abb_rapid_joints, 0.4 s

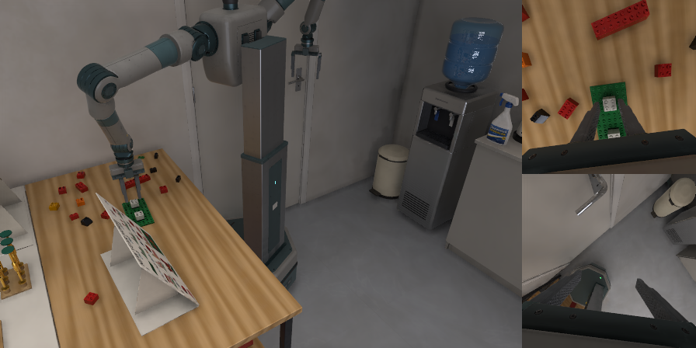R joints 36 145 -119 141 66 -18 73, -43 -537 326, 0 0 -100, -95 -31 0, 128. L joints 15 89 -85 115 -140 32 26, 194 555 53, 0 1 -100, -48 -88 -1, 43. Torso joints 932. Base. Camera -1020 1406 1030, 46 -71 -53, -84 -55 0
T_ROB_R: MoveAbsJ [35.6,144.7,-118.9,141.4,65.9,-17.8,73.0], vmax, fine, tool0;
T_ROB_R: g_MoveTo 128.0;
T_ROB_L: MoveAbsJ [15.4,89.2,-85.3,114.5,-140.3,32.1,25.8], vmax, fine, tool0;
T_ROB_L: g_MoveTo 43.3;
Set_torso [932.0];
Set_base [0.0,0.0,0.0];

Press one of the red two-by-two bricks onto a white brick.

T_ROB_L: MoveAbsJ [20.3,88.1,-79.5,113.8,-126.7,39.1,36.8], vmax, fine, tool0;
T_ROB_L: g_MoveTo 54.3;
Set_base [0.1,0.0,0.0];
